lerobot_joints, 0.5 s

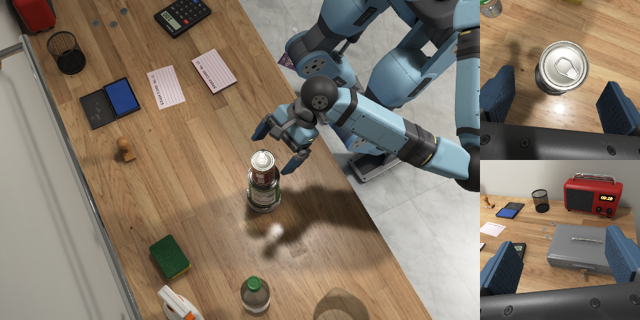R joints -6 37 36 133 -114 58 -15, 475 -485 305, 94 28 -19, 31 -95 11, 94. L joints 40 54 -30 118 -142 89 49, 613 395 238, 66 13 -74, 20 -98 1, 93. Torso joints 378. Camera 870 900 1449, -14 -39 -91, -90 43 -5
{"right_j1.pos": -6.3, "right_j2.pos": 36.7, "right_j3.pos": 35.5, "right_j4.pos": 132.9, "right_j5.pos": -113.7, "right_j6.pos": 58.5, "right_j7.pos": -15.3, "right_grip.pos": 100, "left_j1.pos": 40.4, "left_j2.pos": 53.9, "left_j3.pos": -30.3, "left_j4.pos": 117.9, "left_j5.pos": -142.1, "left_j6.pos": 88.6, "left_j7.pos": 49.2, "left_grip.pos": 99, "t1.pos": 377.8}

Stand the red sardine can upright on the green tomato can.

{"right_j1.pos": -6.3, "right_j2.pos": 36.7, "right_j3.pos": 35.4, "right_j4.pos": 132.9, "right_j5.pos": -113.8, "right_j6.pos": 58.5, "right_j7.pos": -15.2, "right_grip.pos": 100, "left_j1.pos": 37.8, "left_j2.pos": 59.7, "left_j3.pos": -25.5, "left_j4.pos": 132.5, "left_j5.pos": -136.4, "left_j6.pos": 96.6, "left_j7.pos": 56.3, "left_grip.pos": 99, "t1.pos": 377.8}
